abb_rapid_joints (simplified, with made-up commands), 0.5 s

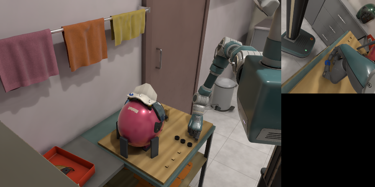R joints 1 85 -73 90 162 -33 -148, 173 -391 774, 1 1 -100, 17 99 1, 7, tips 18 31 106, 18 62 108, 6 44 69, -10 40 61, -21 39 55. Torso joints 822. Base. Camera 330 646 1639, 14 -86 -50, -99 -16 0
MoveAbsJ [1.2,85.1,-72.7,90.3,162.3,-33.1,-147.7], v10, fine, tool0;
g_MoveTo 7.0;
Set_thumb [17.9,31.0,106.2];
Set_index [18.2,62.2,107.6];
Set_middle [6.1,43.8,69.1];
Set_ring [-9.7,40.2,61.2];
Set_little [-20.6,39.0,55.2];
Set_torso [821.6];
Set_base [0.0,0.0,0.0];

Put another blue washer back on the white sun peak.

MoveAbsJ [1.2,88.6,-72.5,94.2,162.7,-32.6,-147.0], v40, fine, tool0;
g_MoveTo 0.0;
Set_thumb [17.8,33.8,104.7];
Set_index [18.9,58.1,106.5];
Set_middle [6.1,43.8,64.8];
Set_ring [-9.7,40.7,58.4];
Set_little [-20.7,40.0,53.3];
Set_base [0.1,0.0,0.0];
